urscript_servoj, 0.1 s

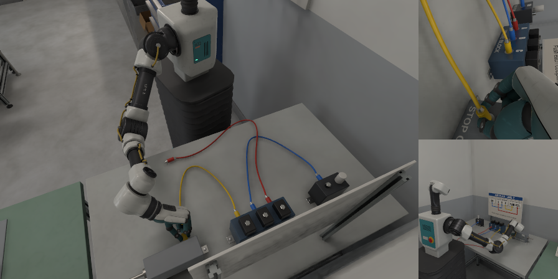R joints 36 41 78 73 -77 -96, 600 -435 915, 60 -13 -79, 21 98 0, 2, tips 14 34 123, 18 58 126, 7 45 62, -10 43 56, -22 42 51. Torso joints 317. Base. Camera 831 -470 1700, -51 33 -80, 57 82 -3
servoj([0.6310, 0.7216, 1.3607, 1.2772, -1.3387, -1.6796])
rq_move(250)
set_thumb([0.014, 0.034, 0.123])
set_index([0.018, 0.058, 0.126])
set_middle([0.007, 0.045, 0.062])
set_ring([-0.010, 0.043, 0.056])
set_little([-0.022, 0.042, 0.051])
set_torso([0.317])
set_base([0.000, 0.000, 0.0000])

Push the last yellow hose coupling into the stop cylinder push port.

servoj([0.6695, 0.7012, 1.3116, 1.2539, -1.3421, -1.7087])
rq_move(255)
set_thumb([0.017, 0.058, 0.114])
set_index([0.020, 0.032, 0.114])
set_ring([-0.010, 0.042, 0.056])
set_little([-0.021, 0.042, 0.051])
set_base([0.000, 0.000, 0.0001])
